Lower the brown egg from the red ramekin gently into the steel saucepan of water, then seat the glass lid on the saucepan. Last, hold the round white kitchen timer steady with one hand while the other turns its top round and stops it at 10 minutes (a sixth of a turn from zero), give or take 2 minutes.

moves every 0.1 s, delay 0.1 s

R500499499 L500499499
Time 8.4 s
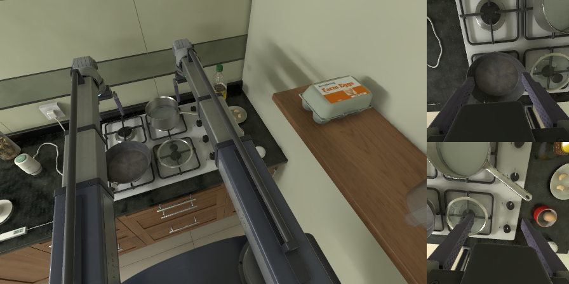C554 R474673446500600500595500533080e482611422 L394673419500600500595500533080e402611395

R500501499 L500501499
R500506499e500508500 L500506499e500508500
R500514499e500515500 L501514499e500515500
R500521499e500521500 L501521499e500521500
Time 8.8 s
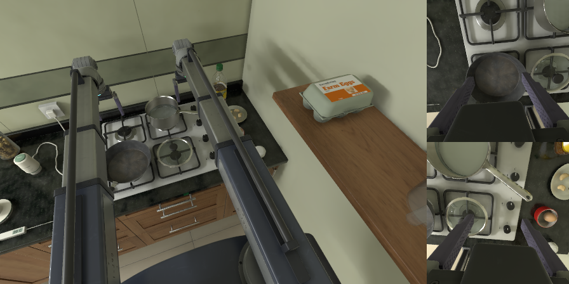C554 R474673446500600500595500533080e482610423 L394673419500600500595500532080e402610395

R500527499e500523500 L501527499e500523500
R501528499e500523500 L500528499e500523500
R501527499e500523500 L500527499e500523500
R501527499e500523500 L500527499e500523500
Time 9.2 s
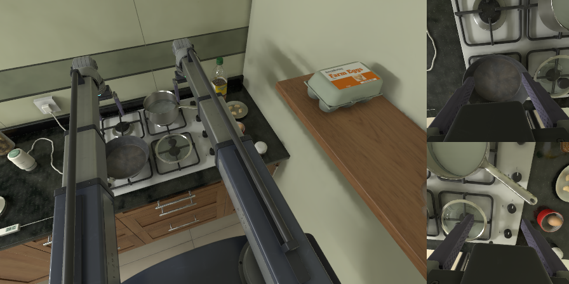C554 R474674446500600500595500533080e482609422 L394674419500600500595500533080e402609395

R500528499e500523500 L500528499e500523500
R500528499e500523500 L500528499e500523500
R500527499e500523500 L500527499e500523500
R500526499e500523500 L501526499e500523500
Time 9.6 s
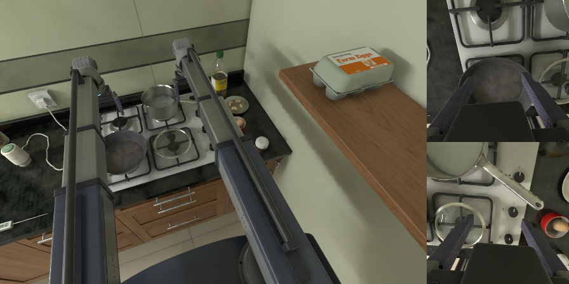C554 R474674446500600500595500533080e482609422 L394674419500600500595500533080e402609395

R500520499e500522500 L501520499e500522500
R500512499e500513500 L501512500e500513500
hold
L500498499
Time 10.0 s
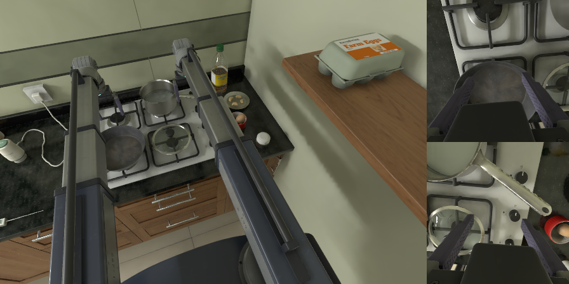C554 R474674446500600500595500533080e482611422 L394674419500600500595500533080e402611395

hold
hold
R502499499501501500464 L499499500501500500500
R509499500502505501500 L493499505504499501500
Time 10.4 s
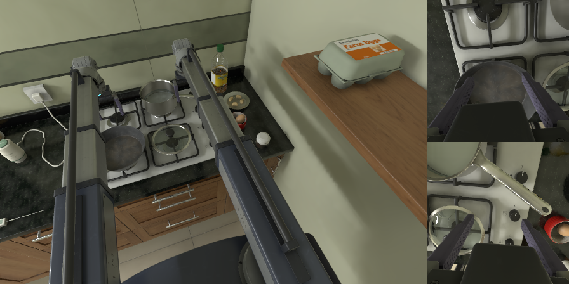C554 R474673446500600500595500532080e482611422 L394673419500600500595500532080e402611395

R519498500504511502500 L484498511507498503500
R530498500506519503500 L473496518512497505500
R538497499508524504500 L465494524516497506500
R542496498509526504500 L460491525517496507500
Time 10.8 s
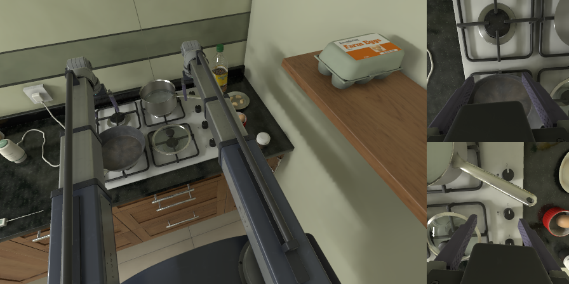C554 R483673446498600507599502513065e490611419 L385673425495599513593500535080e398611394

R542495498509526505500 L459488524517496507500
R541495497509526506500 L458485522518496508500
R541494496510527506500 L458483521518496508500
R541493494509526506500 L459480519517496508500
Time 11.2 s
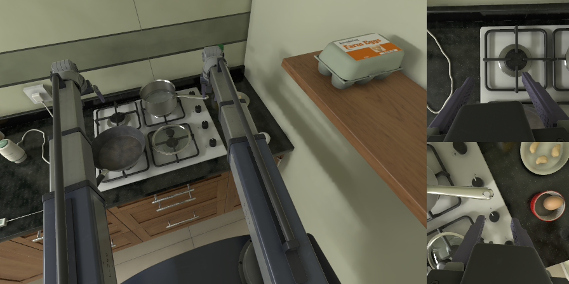C554 R501672446495598521596510475044e507611409 L368668435484592536591500541080e389611390

R541492493509526507500 L458477517517496509500
R541492492509526508500 L457475514518496509500
R540491490510526508500 L457473512518496509500
R539490489510525508500 L458471510517496509500
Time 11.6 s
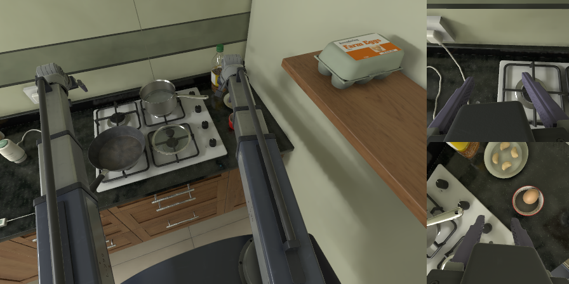C554 R518669443496593536578525443044e521611397 L350659443471577556589500546080e380611386

R537490489509524508500 L460469508516496509500
R531491490507520507500 L467473504513496508500
R522493492506514505500 L476479502510497506500
R512495495503507503500 L488487501
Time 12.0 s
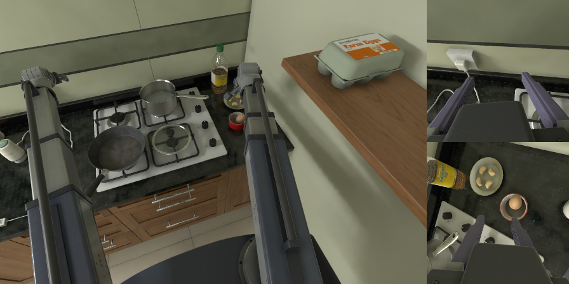C554 R532666439499588548553541426044e532611385 L334649446459560569586500551080e373611382

hold
L500498499500500501500
L500499499
hold
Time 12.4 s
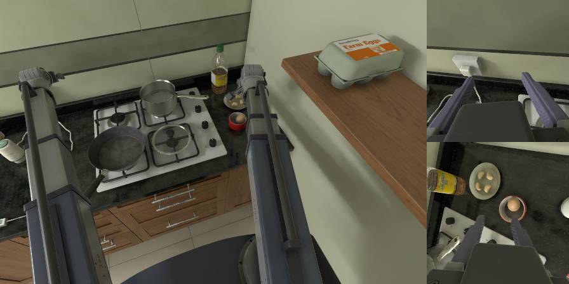C554 R534665438499587549550543424044e535611382 L332647446458558570586500551080e371611381

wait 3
L500499499501500500500
hold
hold
L501499499
hold
R501501499 L500501499
R501507499e500509498 L500507499e500509500
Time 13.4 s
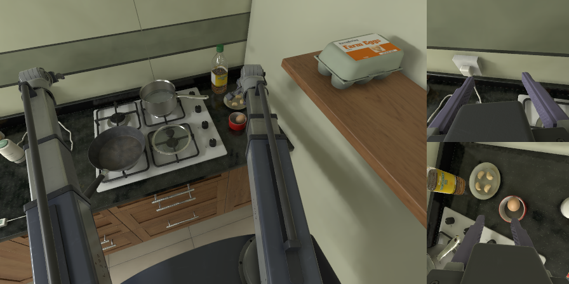C554 R534665438499587549550543425044e535611382 L332647446458557570586500551080e372611380

R500515499e500516499 L500515499e500516500
R500522499e499521501 L500522500e500521501
R500527499e499523503 L500527500e499523503
R500528500e500523503 L500528499e499523502
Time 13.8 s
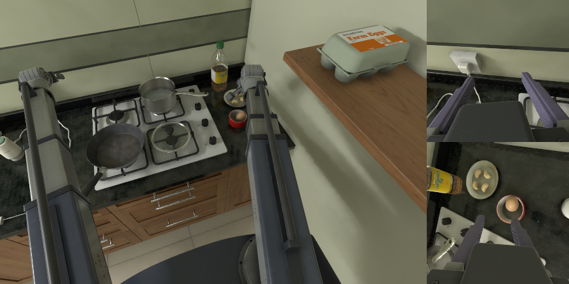C554 R534665438499587549550543425044e535611382 L332647446458557570586500551080e371611380

R500527500e500523502 L501526499e500523501
R500525499e500522500 L500524499e500522501
R500524499e500523499 L500523499e500523500
R500521499e500523497 L500520499e501523499
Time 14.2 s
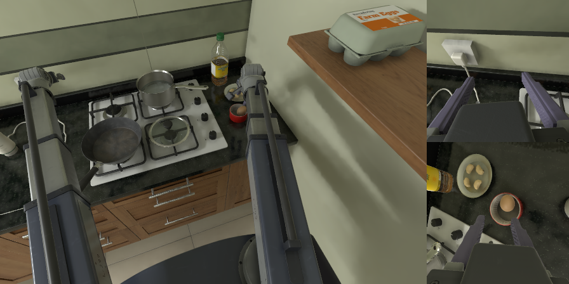C554 R534666438499588548550541424044e535611383 L332647446458558570586500551080e371611381

R500514499e500517496 L500513499e502517499
hold
hold
hold
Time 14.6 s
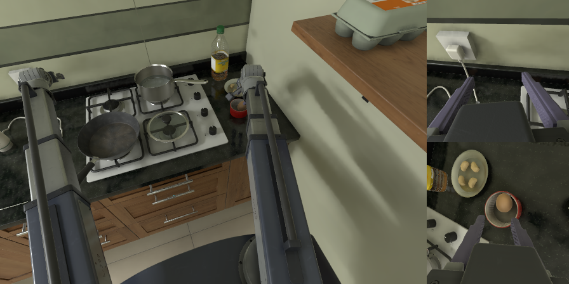C554 R534665438499587549550543425044e535611382 L332647446458557570586500551080e372611380

hold
R501504502496502500500
R501509505490503501500
R500514510484504501500
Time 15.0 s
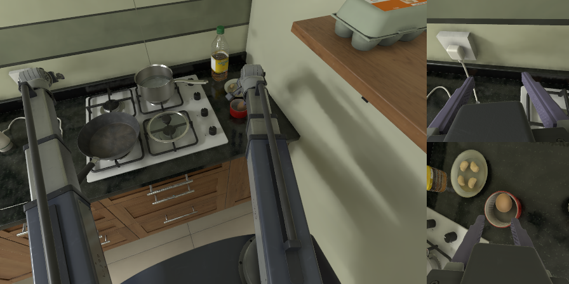C554 R534666438500588547549541423044e534611383 L332647446458557571586500551080e371611380

R500515512479504501500
R500513512477505501500
R500509510477505501500
R500504508481504501500
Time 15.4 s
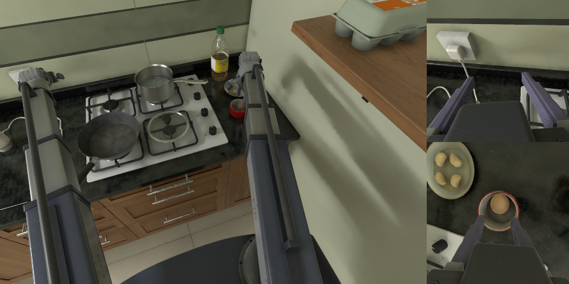C554 R534672442500598522543519412044e534611404 L332647446458557571586500551080e371611380

R501501506486503501500
R501499503
R500498500497500500500
hold
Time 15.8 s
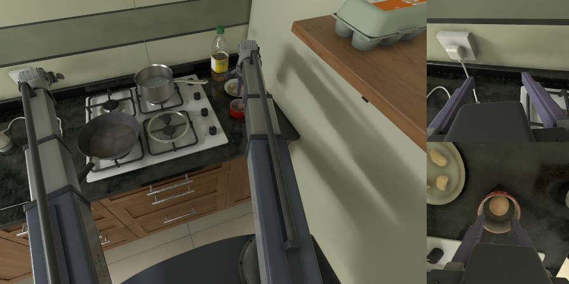C554 R534674446500600501539501408044e535611420 L332647446458557571586500551080e371611380

hold
hold
R501498498
hold
hold
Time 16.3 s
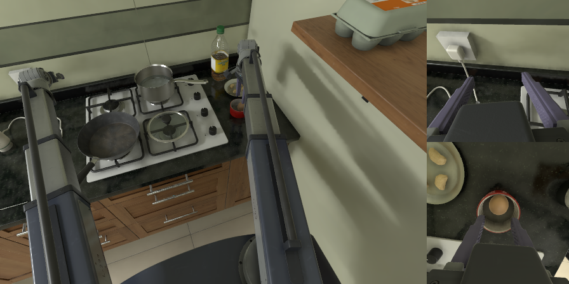C554 R534673445500600500539500408044e534611420 L332647446458557571586500551080e371611380

hold
R500499499 L501499500
R500503499e500505499 L501504500e501505501
R500511499e500513499 L500512499e500513501
R500520500e500519500 L500520499e500519501
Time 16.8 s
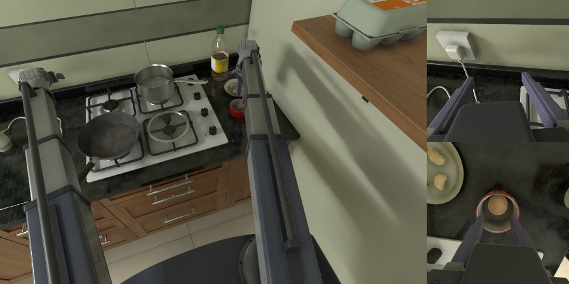C554 R534673445500600500539500408044e535611420 L332647446458557570586500551080e372611380

R500526500e500523500 L500525499e499523501
R500527499e500523499 L500526499e499523502
R500525499e500522499 L500524499e500522501
R500521499e500522499 L500519499e501522499
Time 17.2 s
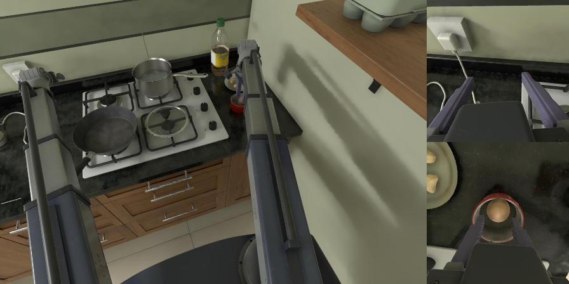C554 R534673445500600500539500408044e535611420 L332647446458558570586500551080e371611380

R500512499e500513499 L500510499e501513499
hold
hold
hold
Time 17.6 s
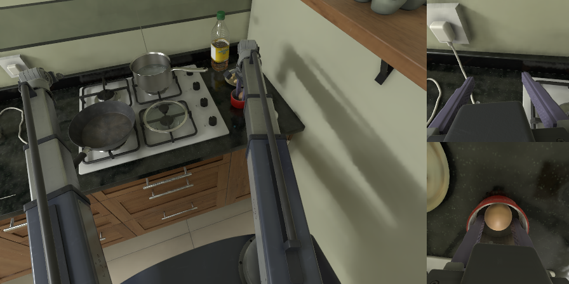C554 R534674445500600500539500408044e534611420 L332647446458557570586500551080e372611380

hold
R504499502
R507499503
R506499502
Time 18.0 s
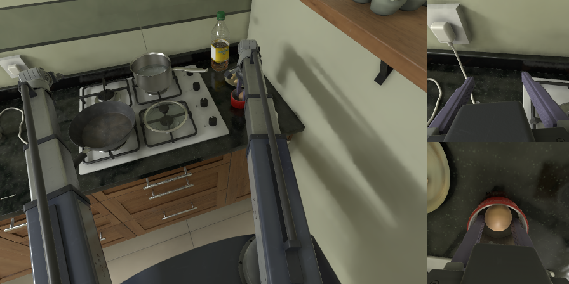C554 R535673446500600500540500408044e535611420 L332647446458557570586500551080e371611380

hold
hold
hold
R500499499500500500497
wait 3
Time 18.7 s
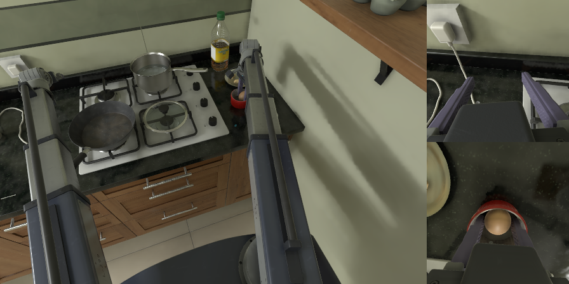C554 R536673446500600500540500408044e536611421 L332647446458557570586500551080e371611380

R500499500501500500497
hold
hold
R501499499
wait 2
R500497499 L500497499
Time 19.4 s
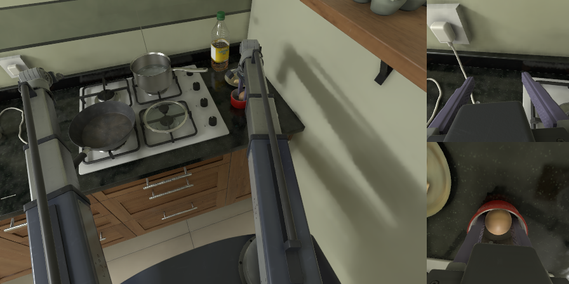C554 R536673446500600501540501408041e536611420 L332647446458557570586500551080e372611380

R500493499e500494501 L500493499e500494500
R500486499e500487501 L500486499e501487500
R500479499e500481501 L501479499e501481500
R500473499e500478501 L501473499e501478499
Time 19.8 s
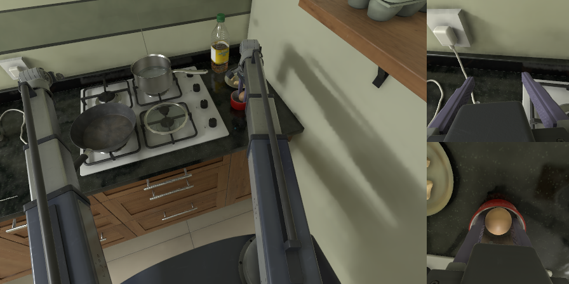C554 R536674446500600500540501408041e536612420 L332647446458557570586500551080e371612380

R500468499e500477501 L500469499e502477498
R500469499e500477501 L500470499e501477498
R500470499e500477501 L500472499e501477500
R500469499e500477501 L500473499e500477500
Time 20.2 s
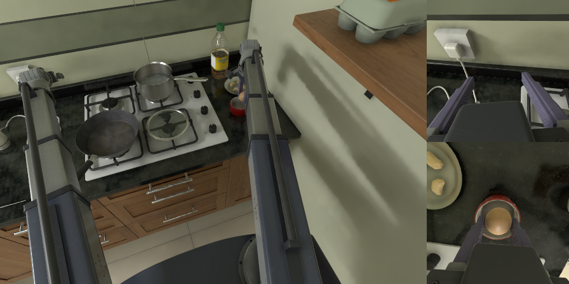C554 R536673446500600501540501408041e536612420 L332646446457556571586500551080e372612380

R500468499e500477501 L500472500e501477500
R500470500e500477501 L500474499e500477500
R500470500e500477501 L500474499e500477500
R500469499e500477501 L500473499e500477500
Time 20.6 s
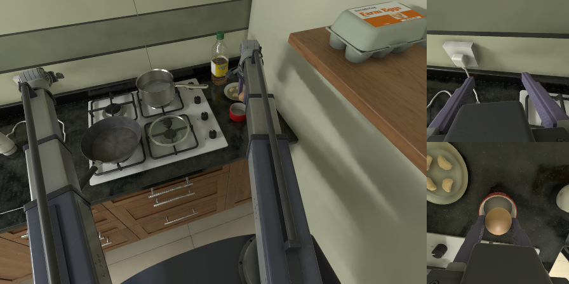C554 R536673446500600501540501408041e536612420 L332646446457556571586500551080e372612380

R501469499e500477501 L500472499e501477500
R501470499e500477501 L500473499e501477500
R500473499e500477501 L500477499e500477501
R500479499e500480501 L500483499e499480503
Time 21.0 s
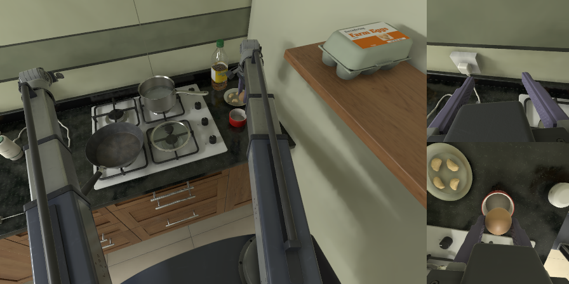C554 R536673446500600501540501408041e536612420 L332646446457556571586500551080e372612380

R500488499e500489501 L500490499e500489502
hold
hold
R492499502502496500500
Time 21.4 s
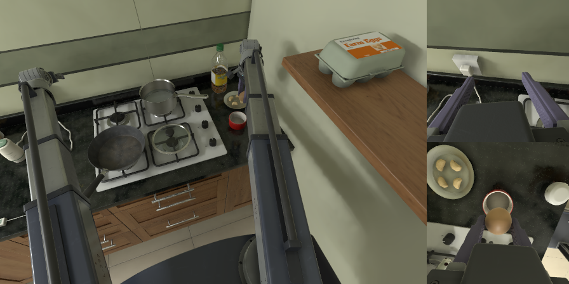C554 R536673446500600500540501408041e536611420 L332647446458557570586500551080e371611380

R483498505504491500500
R472497507507484500500
R464497509509480499500
R460496510511478499500
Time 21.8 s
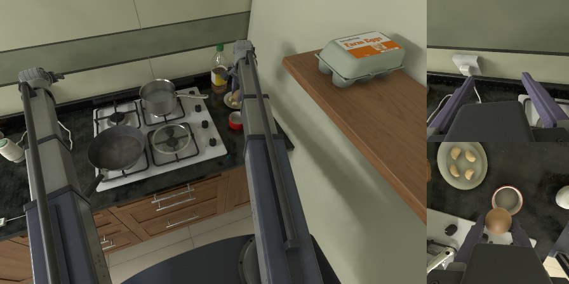C554 R527673449499600508554507416041e531611419 L332647446458557571586500551080e371611380

R460495510511478500500
R459494510510478500500
R460494510510478499500
R459493510510478499500
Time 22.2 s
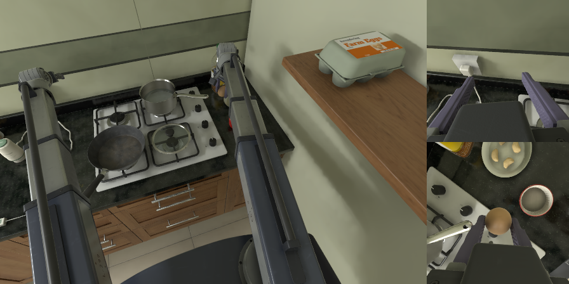C554 R510672453496597522578517440041e518611415 L332647446458557571586500551080e371611380

R459492509510478499500
R457492509510478499500
R454492510510478499500
R451492511509478498500
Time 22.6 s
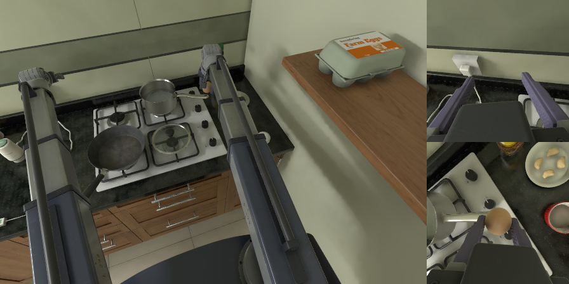C554 R492669458489594533593522471041e506611412 L332647446458557570586500551080e371611380

R448493511509478496500
R444494511507478495500
R444496510506479494500
R444496511506480493500
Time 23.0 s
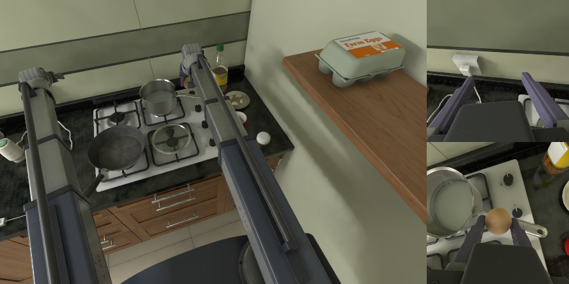C554 R470667463483590539598517504041e491611414 L332647446458557570586500551080e372611380

R445497511505481493500
R444497510505481494500
R446497510505482494500
R456497507504486495500
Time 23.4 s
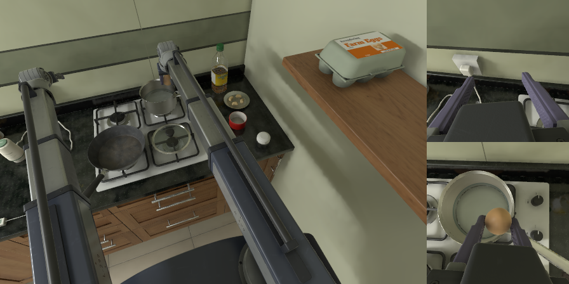C554 R446667468480589540594506533041e471611419 L332647446458557570586500551080e372611380

R468498505503490496500
R483498502501494498500
hold
hold
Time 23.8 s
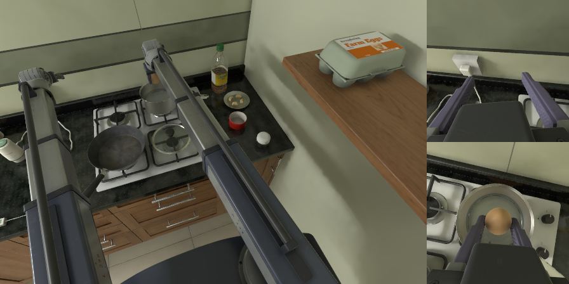C554 R434667470480589540589500545041e458611422 L332647446458557570586500551080e372611380

hold
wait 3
R502498499
hold
hold
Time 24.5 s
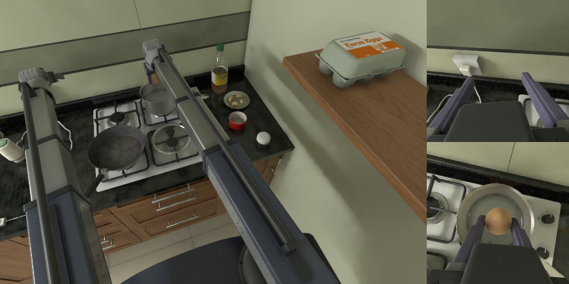C554 R434667470480589540589500545041e459611422 L332647446458557571586500551080e372611380

hold
R501499499 L501500499
R501504499e500507500 L501505499e501507501
R501512499e500514500 L501512499e501514500
R501520500e499520501 L501520499e500520501
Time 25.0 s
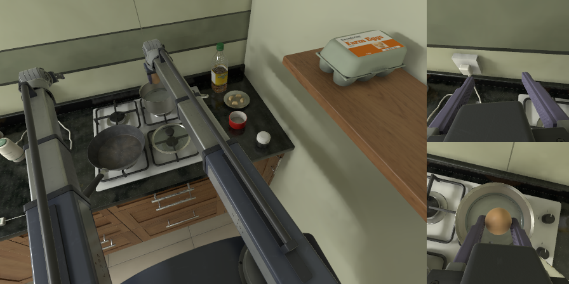C554 R435667470480589541589500545041e459610422 L332647446458557570586500551080e372610380

R500525500e499522502 L501525499e499522502
R500528499e498523503 L501528499e499523503
R501527499e499523502 L500527499e499523503
R501525499502500501500e500523500 L500524499e500523501
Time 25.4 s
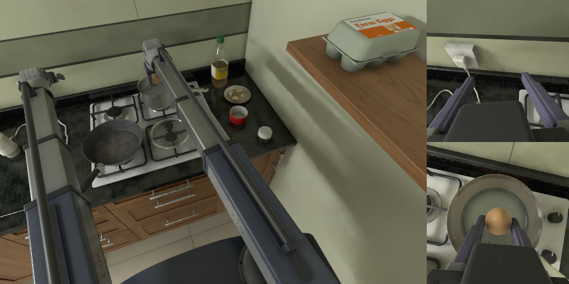C554 R435667470480590539589500545041e458609423 L332648446458559570586500551080e372609380

R501524499e500522499 L501523499e500522500
R501526499e499523500 L501524499e500523501
R501525499e500522500 L501523499e500522501
R501525499e500523500 L501524499e500523501
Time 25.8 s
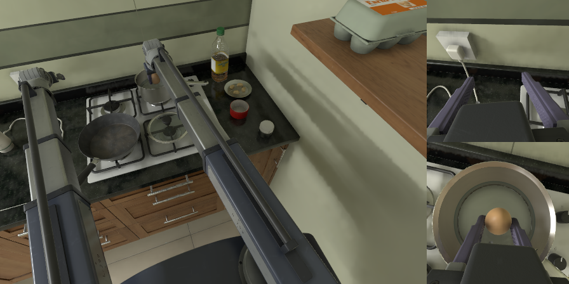C554 R435667470480590539589500545041e459609423 L332648446458559570586500551080e371609381

R501524499e500522499 L501522499e500522500
R500520499e501522497 L500518499e501522499
R500513499e501516497 L500512499e501516499
hold
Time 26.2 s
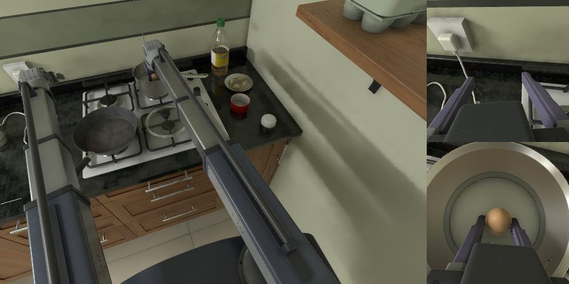C554 R435667470480589541589500545041e459610422 L332647446458557570586500551080e372610380

hold
hold
hold
R501500499 L501500500
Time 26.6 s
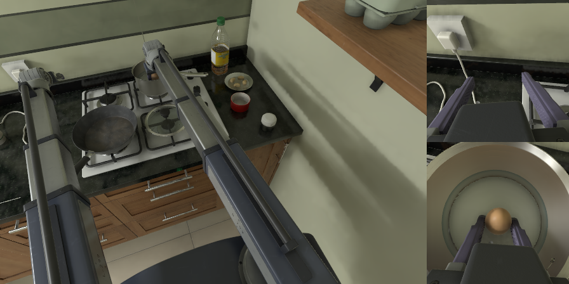C554 R435667470479589541589500545041e459611422 L332647446458557570586500551080e372611380

R501501499 L501501499
R501502500 L501502499
R501502500 L501502499
R501502499 L501502499
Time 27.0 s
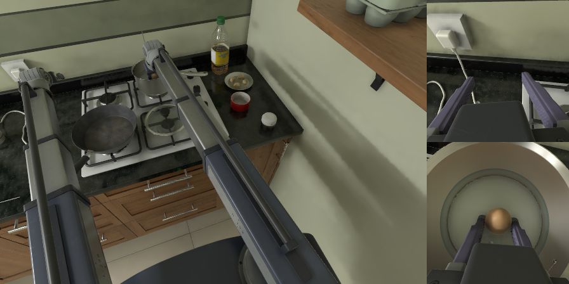C554 R435667470480589541589500545041e459610422 L332647446458557571586500551080e372610380

R501502499 L501502499
R501498499 L501498500
hold
L500498500
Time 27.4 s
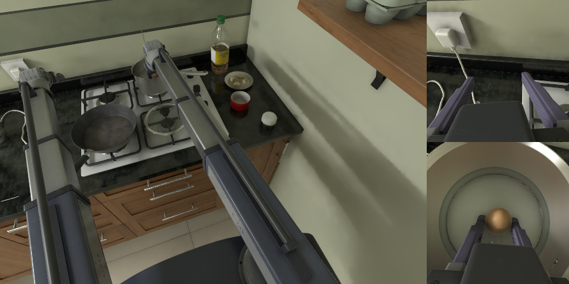C554 R435666470479589541589500545041e459611422 L332647446458557571586500551080e372611380

hold
hold
R500499499500500500521
hold
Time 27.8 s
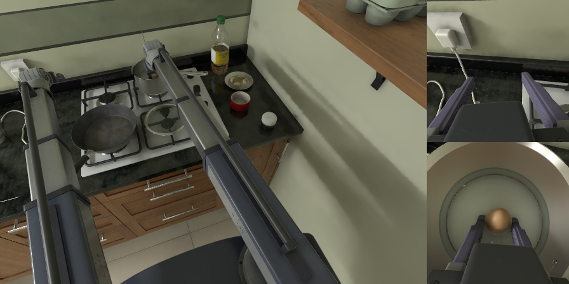C554 R435667470479589541589500545041e459611422 L332647446458557570586500551080e372611380

hold
hold
hold
hold
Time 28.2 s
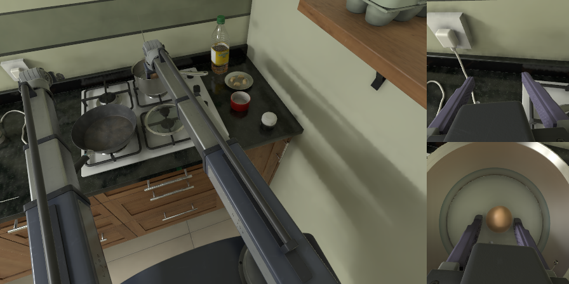C554 R435667470480589541589500545055e459611422 L332647446458557570586500551080e372611380

hold
hold
hold
hold
